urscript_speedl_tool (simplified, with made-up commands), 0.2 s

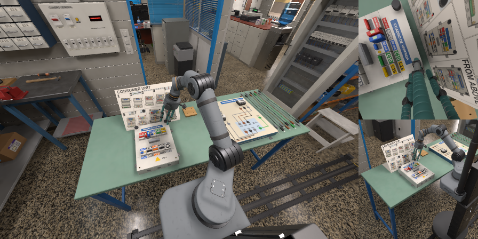R -101 653 597, -32 94 -9, -61 -13 78, 46. Base. Camera 736, 0 73 68, 100 0 0

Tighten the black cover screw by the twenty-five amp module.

speedl(in_tool([-0.011, -0.006, 0.008, 0.39, -0.85, 0.00]), a=5)
rq_move(163)
set_base([0.000, 0.000, 0.00])
